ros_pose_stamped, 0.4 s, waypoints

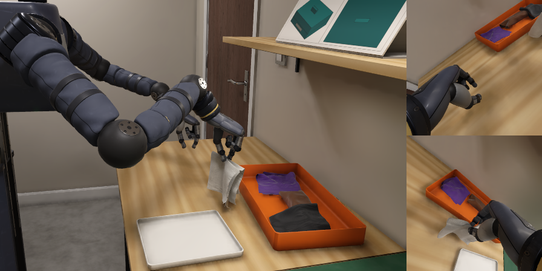R 552 -168 150, 0 0 -100, 100 -1 0, 0, tips 15 37 124, 17 51 125, 6 45 63, -10 43 56, -22 42 51. L 507 200 70, -2 -24 -97, -97 23 -4, 10, tips 15 -29 124, 16 -65 126, 6 -44 74, -10 -40 66, -22 -39 60. Base. Camera 265 -1173 520, 20 94 -28, 98 -20 2
right_pose: {position: {x: 0.5519, y: -0.1681, z: 0.1499}, orientation: {x: 0.711, y: 0.703, z: -0.001, w: 0.000}}
right_gripper: {position: 0.0000}
right_thumb: {thumb_x: 0.0149, thumb_y: 0.0366, thumb_z: 0.1240}
right_index: {index_x: 0.0166, index_y: 0.0514, index_z: 0.1250}
right_middle: {middle_x: 0.0063, middle_y: 0.0451, middle_z: 0.0631}
right_ring: {ring_x: -0.0099, ring_y: 0.0431, ring_z: 0.0561}
right_little: {little_x: -0.0219, little_y: 0.0416, little_z: 0.0511}
left_pose: {position: {x: 0.5071, y: 0.1997, z: 0.0698}, orientation: {x: 0.614, y: -0.780, z: 0.090, w: 0.082}}
left_gripper: {position: 0.0100}
left_thumb: {thumb_x: 0.0150, thumb_y: -0.0293, thumb_z: 0.1242}
left_index: {index_x: 0.0156, index_y: -0.0646, index_z: 0.1259}
left_middle: {middle_x: 0.0060, middle_y: -0.0439, middle_z: 0.0743}
left_ring: {ring_x: -0.0101, ring_y: -0.0399, ring_z: 0.0661}
left_little: {little_x: -0.0215, little_y: -0.0386, little_z: 0.0597}
base: {forward: 0.0000, left: 0.0000, turn_left: 0.000}

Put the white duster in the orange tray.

right_pose: {position: {x: 0.5598, y: -0.1897, z: 0.1489}, orientation: {x: 0.768, y: 0.641, z: -0.002, w: 0.001}}
right_thumb: {thumb_x: 0.0173, thumb_y: 0.0563, thumb_z: 0.1165}
right_index: {index_x: 0.0206, index_y: 0.0331, index_z: 0.1167}
right_middle: {middle_x: 0.0062, middle_y: 0.0451, middle_z: 0.0630}
right_ring: {ring_x: -0.0100, ring_y: 0.0433, ring_z: 0.0559}
right_little: {little_x: -0.0216, little_y: 0.0416, little_z: 0.0511}
left_pose: {position: {x: 0.5072, y: 0.1998, z: 0.0698}, orientation: {x: 0.614, y: -0.780, z: 0.090, w: 0.082}}
left_gripper: {position: 0.0101}
left_thumb: {thumb_x: 0.0150, thumb_y: -0.0294, thumb_z: 0.1242}
left_index: {index_x: 0.0155, index_y: -0.0644, index_z: 0.1259}
left_middle: {middle_x: 0.0057, middle_y: -0.0436, middle_z: 0.0737}
left_ring: {ring_x: -0.0104, ring_y: -0.0402, ring_z: 0.0656}
left_little: {little_x: -0.0212, little_y: -0.0386, little_z: 0.0599}
